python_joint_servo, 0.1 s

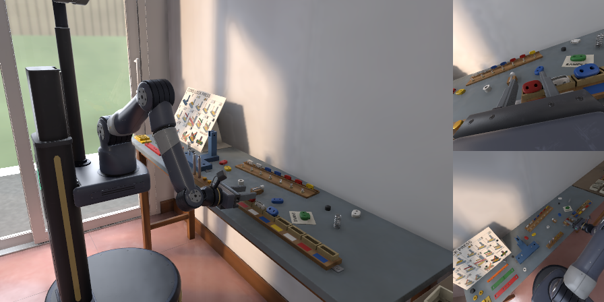R joints 81 66 80 92 78 -143, 358 -480 58, 99 0 -15, 0 -100 -3, 48. Torso joints 413. Base. Camera -294 -1332 570, 52 79 -32, 84 -55 2
arm.servo_j([1.411, 1.146, 1.388, 1.613, 1.359, -2.499])
arm.gripper.move(0.048)
torso.move(0.413)
base.move(0.000, 0.000, 0.000)

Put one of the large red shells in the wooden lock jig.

arm.servo_j([1.409, 1.104, 1.340, 1.492, 1.350, -2.148])
